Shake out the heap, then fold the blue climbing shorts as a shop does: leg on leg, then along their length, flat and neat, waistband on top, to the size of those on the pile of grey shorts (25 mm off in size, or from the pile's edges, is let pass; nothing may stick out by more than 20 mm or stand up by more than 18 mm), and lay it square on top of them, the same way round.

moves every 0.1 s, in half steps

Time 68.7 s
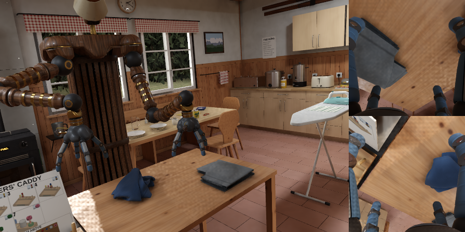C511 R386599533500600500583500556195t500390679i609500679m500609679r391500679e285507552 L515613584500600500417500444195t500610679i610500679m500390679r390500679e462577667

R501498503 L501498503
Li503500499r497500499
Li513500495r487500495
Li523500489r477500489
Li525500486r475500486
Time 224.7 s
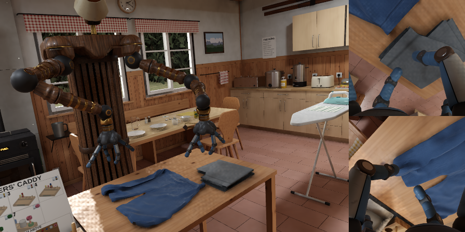C511 R401624595500600500572500431050t500465679i646500658m500535679r354500658e331498541 L538622592500600500438500579035t500528679i646500657m500472679r354500658e530529695

R454506476500472500500e470472497 L504494515
R454506476500472500500e461482499 L502494514
R453508473499472502500e448498502 L503494512
R453510473499472502500e440506505 L502494514
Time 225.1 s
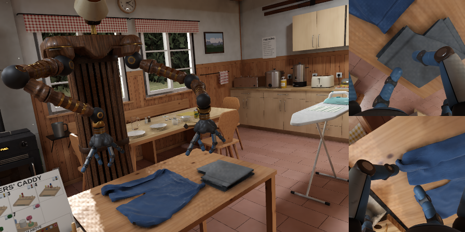C511 R391625589500600500586500449050t500465679i646500658m500535679r354500658e322494541 L539621595500600500438500579035t500528679i646500657m500472679r354500658e531529698

R455510474500474500500e440510509 L502494514
R457510475500474500500e438510510 L502494514
R457512475500472500500e441510512 L502496514
R458512476500472500500e447508513 L503496512
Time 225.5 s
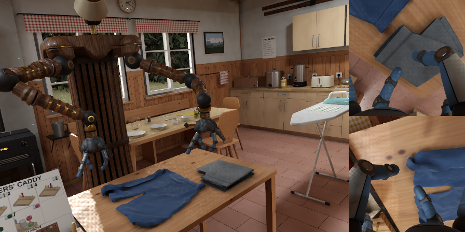C511 R381628583500600501595500468050t500465679i646500658m500535679r354500658e307496543 L540620598500600500438500579035t500528679i646500657m500472679r354500658e532529701

R467510482500478500500e460504510 L502496510
R475506488500486500500e473508510 L500496509
R486502496497492501500 L501498507
R496500500
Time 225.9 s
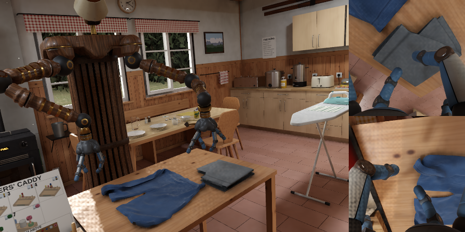C511 R376630580500600500598500481050t500465679i646500658m500535679r354500658e300497545 L540619600500600500438500579035t500528679i646500657m500472679r354500658e532528702

hold
hold
L497498501
hold
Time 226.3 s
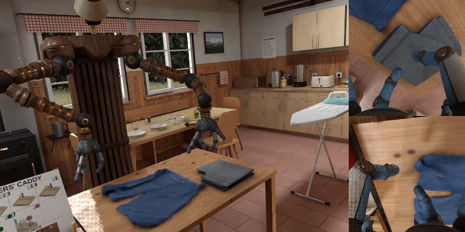C511 R376630580500600500598500481050t500465679i646500658m500535679r354500658e300497545 L541620599500600500438500579035t500528679i646500657m500472679r354500658e532528702

hold
R501500503
hold
hold
hold
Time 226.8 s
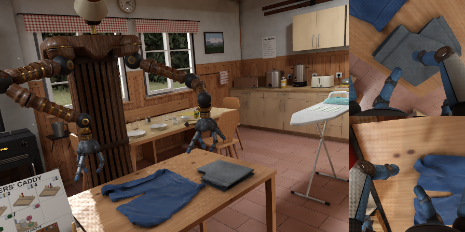C511 R376630580500600500598500481050t500465679i646500658m500535679r354500658e300498545 L540620599500600500438500579035t500528679i646500657m500472679r354500658e532528702

R502500501500506500500t500497500m500503500
R506502501500514500500
R511506501501520498500
R513508500500526500500
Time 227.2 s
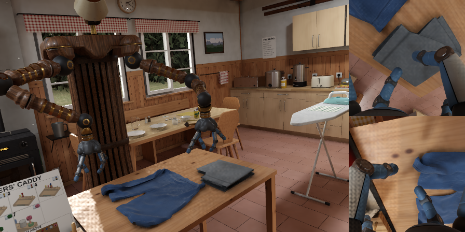C511 R378631580500600500596500471055t500463679i646500658m500537679r354500658e299501546 L540620599500600500438500579035t500528679i646500657m500472679r354500658e532528702

R513512500500528500500
R514514502500528500500
R513518502500528500500
R513518500498528499500
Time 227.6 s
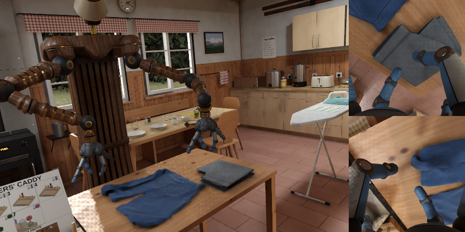C511 R381634580499600501587501451056t500463679i646500658m500538679r354500658e299509548 L540620599500600500438500579035t500528679i646500657m500472679r354500658e532528702

R513520502498528499500e505536509
R510522502498528499500
R508524502500528500500
R508526502501528498500
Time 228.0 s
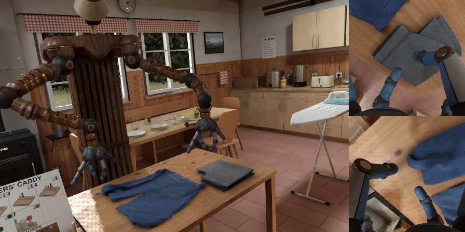C511 R384639580500600500574501433056t500463679i646500658m500538679r354500658e298517550 L540620599500600500438500579035t500528679i646500657m500472679r354500658e532528702

R508528502498528499500
R508528502498526499500
R507530503500526500500
R507530503500528500500
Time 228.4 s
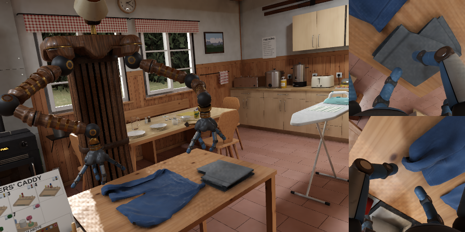C511 R386646580500600501559501419056t500463679i646500658m500538679r354500658e297527554 L540620599500600500438500579035t500528679i646500657m500472679r354500658e532528702

R505532503498528499500e500538518
R505532504499526497500
R505534504498520499500
R505534504500514500500
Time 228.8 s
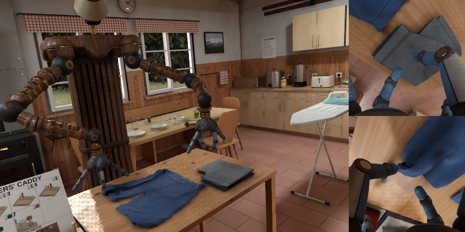C511 R388653580500600500542500409056t500463679i646500658m500538679r354500658e297536559 L540620599500600500438500579035t500528679i646500657m500472679r354500658e532528702

R503540504500508500500
R503544504
R500536504
R500526504e512512503
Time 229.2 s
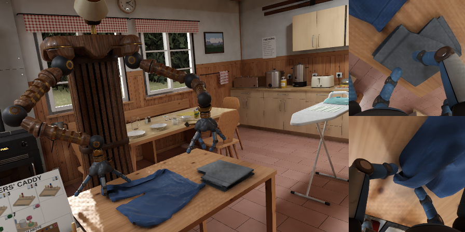C511 R388662581500600500538500408056t500463679i646500658m500538679r354500658e299542562 L541620599500600500438500579035t500528679i646500657m500472679r354500658e532528702

R499514502e510504498
hold
hold
hold
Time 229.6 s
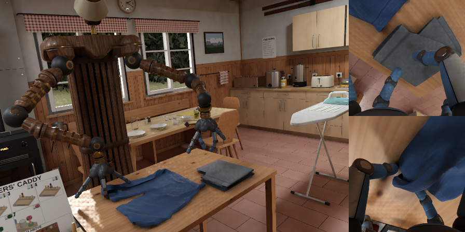C511 R389664581500600500538500408056t500463679i646500658m500538679r354500658e300542562 L540620599500600500438500579035t500528679i646500657m500472679r354500658e532528702

R496494505t500502500m500498500
R492488507t500505500m500495500
R492488507
R493490506t500505500m500495500
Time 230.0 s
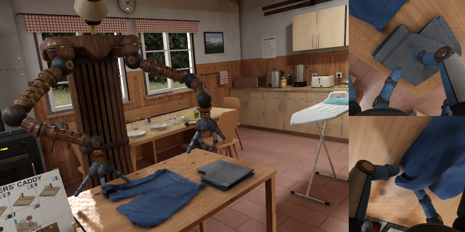C511 R387662582500600500539500408047t500467679i646500658m500534679r354500658e298541562 L540620599500600500438500579035t500528679i646500657m500472679r354500658e532528702

R496492505t500505500m500495500
Rm500495500
Rt500505500m500495500
Rt500505500m500495500
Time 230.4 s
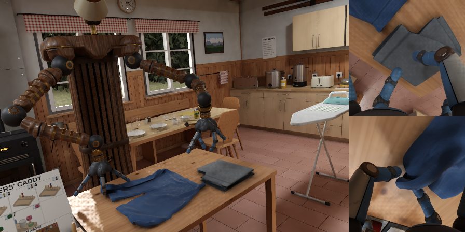C511 R387662582500600500539500408036t500472679i646500658m500529679r354500658e298541562 L540620599500600500438500579035t500528679i646500657m500472679r354500658e532528702

Rt500505500m500495500
Rt500505500m500495500
Rt500505500m500495500
Rt500505500m500494500
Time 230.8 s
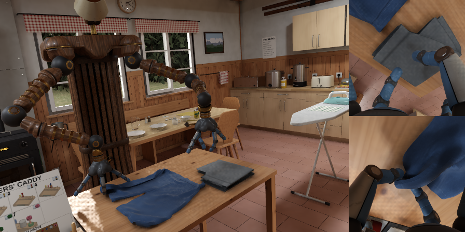C511 R387662582500600500539500408025t500479679i646500658m500523679r354500658e298541562 L540620599500600500438500579035t500528679i646500657m500472679r354500658e532528702

Rt500505500m500494500
Rt500505500m500494500
Rt500505500m500494499
Rt500505500m500494499
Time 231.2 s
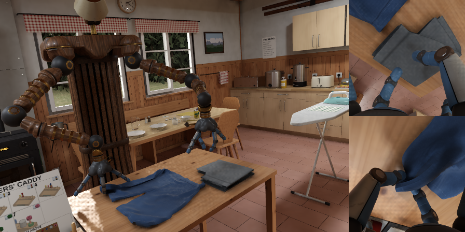C511 R387662582500600500539500408012t500485679i646500658m500517679r354500658e298541562 L540620599500600500438500579035t500528679i646500657m500472679r354500658e532528702

Rt500505500m500494500
Rt500505500m500495500
Rt500505500m500495500
Rt500505500m500494500
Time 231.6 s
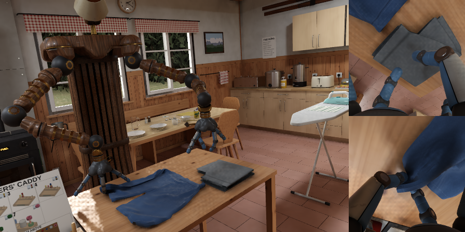C511 R387662582500600500539500408003t500490680i646500658m500512680r354500658e298541562 L540620599500600500438500579035t500528679i646500657m500472679r354500658e532528702

Rt500506499m500493499
Rt500507500m500491501
Rm500491499
Rt500517490i497500503m500475486r502500502
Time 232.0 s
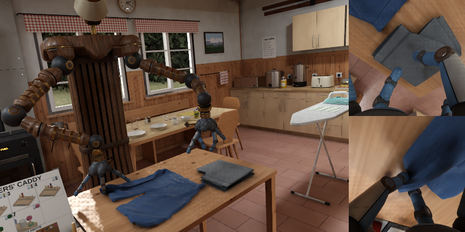C511 R387662582500600500539500408001t500491683i646500658m500511684r354500658e298541562 L540620599500600500438500579035t500528679i646500657m500472679r354500658e532528702

Rt500530480i492500506m500453469r505500505
Rt500540470m500442453r509500508
Ri492500506m500442454r509500507
Rt500539471i492500506r508500506
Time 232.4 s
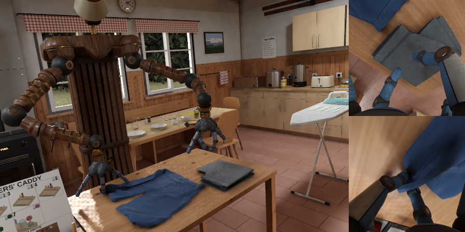C511 R387662582500600500539500408000t500491682i637500664m500510684r363500665e298541562 L540620599500600500438500579035t500528679i646500657m500472679r354500658e532528702

R497498501i492500505m500443454r508500506
R495490502i492500505r508500505
R494482504i492500505r508500505
R491474505i492500505
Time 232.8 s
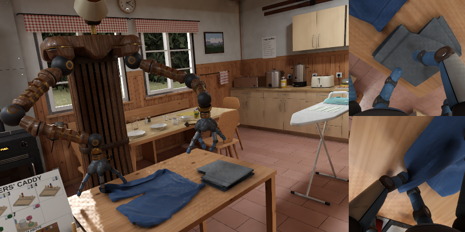C511 R386659582500600500539500408000t500491682i627500671m500509683r373500671e297540562 L540620599500600500438500579035t500528679i646500657m500472679r354500658e532528702

R490468506i492500505r507500504
R487470509i491500504r506500503
R488476512i492500504r506500503
R487484514500498500500r504500502
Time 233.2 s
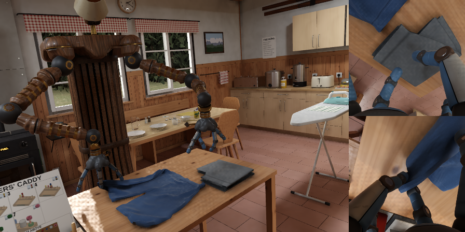C511 R384653584500600500539500408000t500491682i617500676m500509683r379500675e293537561 L540620599500600500438500579035t500528679i646500657m500472679r354500658e532528702

R487490518r504500502e497490496
R484494524500496500500r504500502
R483494527500494500500
R480496528
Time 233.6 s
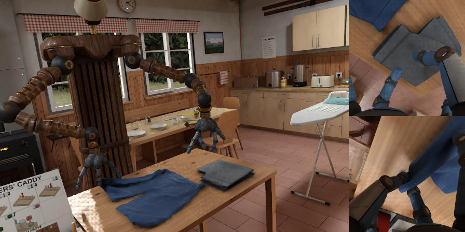C511 R381652589500600500542500409000t500491682i616500677m500509683r383500677e291536561 L540620599500600500438500579035t500528679i646500657m500472679r354500658e532528702

R479496530500496500500r502500500
R479498530500494500500
R481498526500494500500r501500500
R482502525502496501500
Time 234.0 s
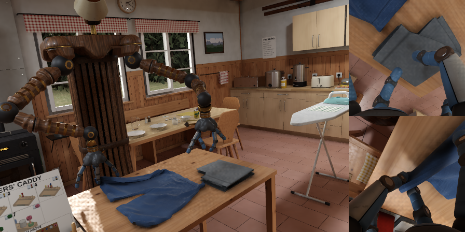C511 R376652595500600500545500411000t500491682i616500677m500509683r385500677e289536563 L540620600500600500438500579035t500528679i646500657m500472679r354500658e532528702

R484504525500496500500
R488508525500494500500
R488512525500494500500
R489516523500494500500e509508500
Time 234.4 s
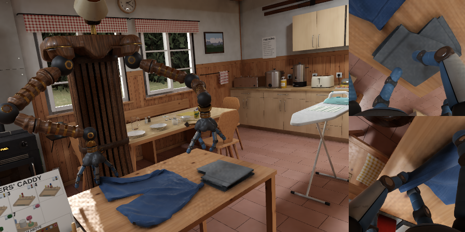C511 R374654600500600500549500413000t500491682i616500677m500509683r384500677e288537564 L540620599500600500438500579035t500528679i646500657m500472679r354500658e532528702

R490520526e511510501
R491524524500496500500e511514505
R491524524500494500500e508516506
R493520519
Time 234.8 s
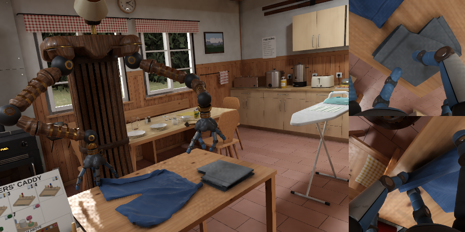C511 R372659605500600500552500414000t500491682i616500677m500509683r384500677e289540565 L540620599500600500438500579035t500528679i646500657m500472679r354500658e532528702

R496514514500498500500
R496508509500498500500
hold
hold
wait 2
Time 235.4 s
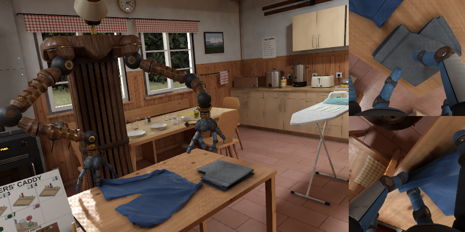C511 R372661607500600500553500415000t500491682i616500677m500509683r384500677e289542566 L540620599500600500438500579035t500528679i646500657m500472679r354500658e532528702

hold
R497498505
R495498506t500528479i507500497m500456468r493500497e492508512
R494500508t500504492i517500491m500487487r483500491e481516522
R493500510t500483497i522500487m500516495r477500487e478520527
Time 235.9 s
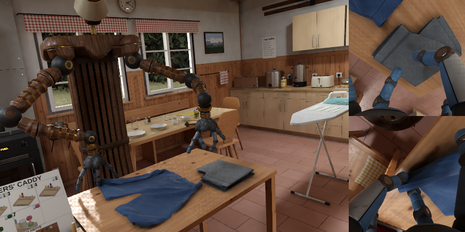C511 R371661607500600500553500415000t500490681i622500674m500509683r378500674e287543569 L541620599500600500438500579035t500528679i646500657m500472679r354500658e532528702

R491500509t500479499m500520495r483500489e473524534
R493500510t500477500i514500489m500527497r486500489e469530543
R494500508t500490500i510500491m500517500r494500495e463536555
R494498508t500499499m500506501r489500490e459540567
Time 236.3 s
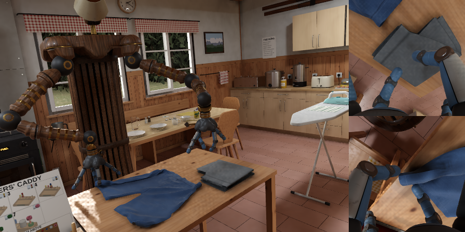C511 R370661609500600500553500415044t500468679i641500661m500531677r362500665e279550578 L540620599500600500438500579035t500528679i646500657m500472679r354500658e532528702

R495498506t500503500e461544577
R497498505m500497501r495500496e468546578
Re482530551
Rr496500496
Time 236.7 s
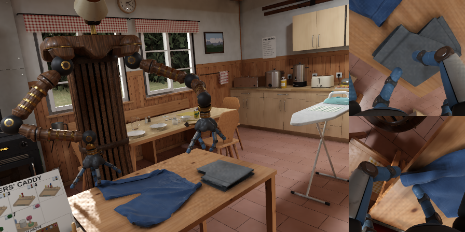C511 R370661610500600500553500415040t500470679i645500657m500530679r356500659e272558593 L540620600500600500438500579035t500528679i646500657m500472679r354500658e532528702

Rr498500498
Rr499500499
hold
hold
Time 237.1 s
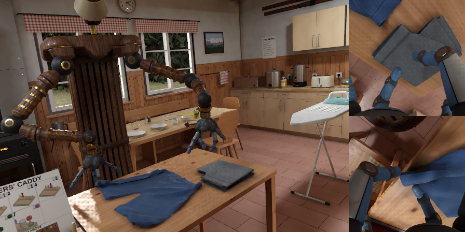C511 R370661610500600500553500415040t500470679i645500657m500530678r354500657e272558593 L540620599500600500438500579035t500528679i646500657m500472679r354500658e532528702

R497482501t500502500m500498500
R496464500t500503499m500496499r501500501
R495450496t500510495i498500502m500485493r505500505
R496446494t500502499i501500500m500497499r501500500
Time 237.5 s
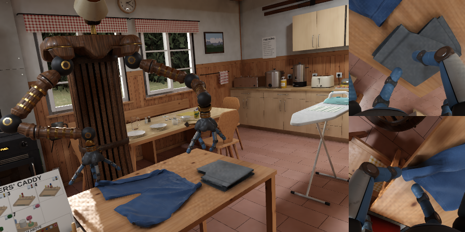C511 R369654609500600500553500415031t500474677i645500657m500525677r355500658e270555592 L540620600500600500438500579035t500528679i646500657m500472679r354500658e532528702

R499458493t500507497i499500502m500489495r503500503
R506474487t500495503i501500500m500507504r497500497
R516486475t500501500i498500502m500499500r499500500
R528490460t500495503i500500499m500508504r499500498
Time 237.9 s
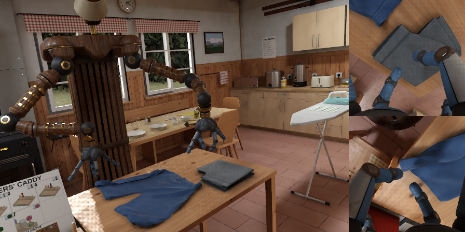C511 R371647606500600500553500415027t500475677i645500659m500522677r356500660e270554590 L540620600500600500438500579035t500528679i646500657m500472679r354500658e532528702

R533492449r497500497
R538494443i502500498r498500498
R538496443i505500496
R536498448i505500496
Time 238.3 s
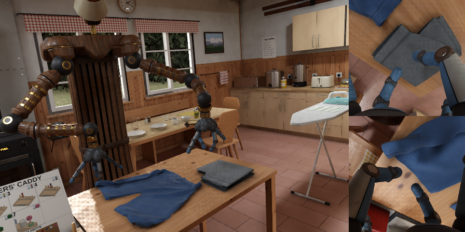C511 R379646593500600500553500415034t500473679i643500660m500527678r354500657e277555585 L540620599500600500438500579035t500528679i646500657m500472679r354500658e532528702

R530504455
R527512462498502499500
R525522465498504499500
R527534466
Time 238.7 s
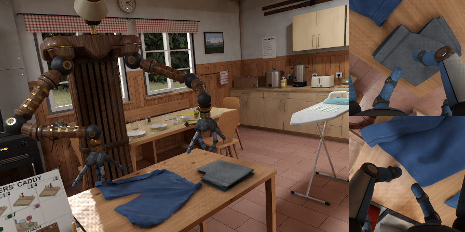C511 R386649584500600500551500414034t500473679i645500659m500527679r354500658e284557583 L540620599500600500438500579035t500528679i646500657m500472679r354500658e532528702

R526544468500502500500
R524548472500502500500
R519540478498502499500
R513530486498502499500
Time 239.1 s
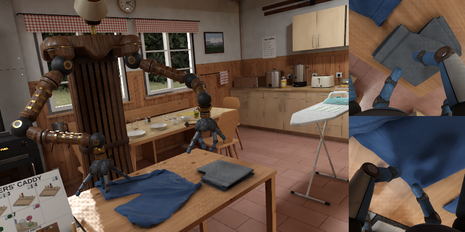C511 R392659578499600501550501413034t500473679i645500659m500527679r354500658e291561583 L541620599500600500438500579035t500528679i646500657m500472679r354500658e532528702

R505514494
R501502498
hold
hold
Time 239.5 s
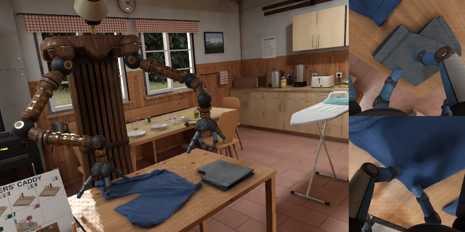C511 R393661577499600500550501413034t500473679i645500659m500527679r354500658e293562583 L540620600500600500438500579035t500528679i646500657m500472679r354500658e532528702

R497502501
R497504501
R499506502
R499508502
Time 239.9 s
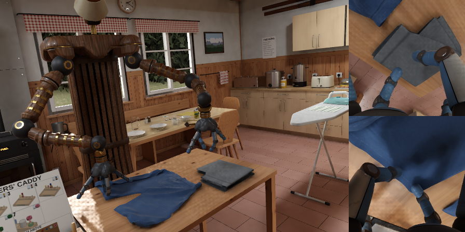C511 R393662577500600500550500413034t500473679i645500659m500527679r354500658e293563583 L540620599500600500438500579035t500528679i646500657m500472679r354500658e532528702

R499508502
R499508502
R497508501
R497508501
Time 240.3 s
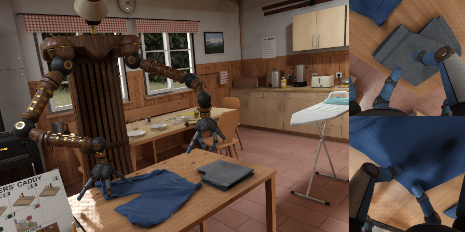C511 R393664576499600500550500413034t500473679i645500659m500527679r354500658e293563584 L540620599500600500438500579035t500528679i646500657m500472679r354500658e532528702

R499508502
R499508502
R497498501
Rm500501501
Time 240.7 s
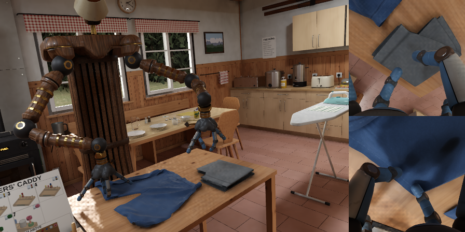C511 R393664577499600500550500413033t500473679i645500659m500527678r354500658e293563584 L541620600500600500438500579035t500528679i646500657m500472679r354500658e532528702

Rm500501501
R499500502
hold
hold
R503500495t500499500
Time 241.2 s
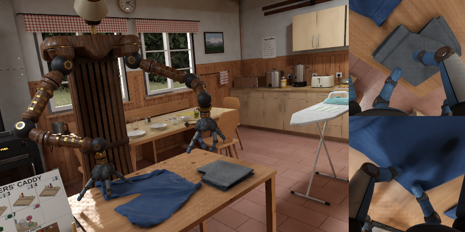C511 R393664576500600500550500413034t500473679i645500659m500527679r354500658e293563584 L540620600500600500438500579035t500528679i646500657m500472679r354500658e532528702

R506500487500498500500
R507500486
R507500486498498499500m500502501
R507500486498498499500
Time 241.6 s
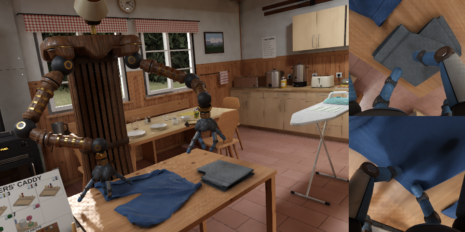C511 R394664574500600500551500414034t500472679i645500659m500526679r354500658e295563583 L541620599500600500438500579035t500528679i646500657m500472679r354500658e532528702

R508500484500498500500
R508500484501498498500t500500501m500503501
R507500486501498498500
R507500486500498500500
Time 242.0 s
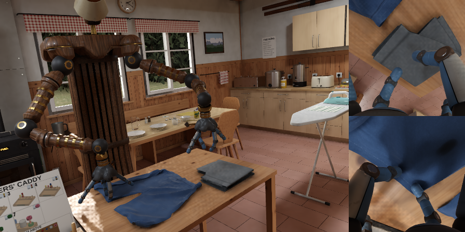C511 R396664570500600501552500415035t500472679i645500659m500527679r354500658e297563581 L540620600500600500438500579035t500528679i646500657m500472679r354500658e532528702

R508500484t500501500
R508500484498498499500
R506500487
R502488492500498500500
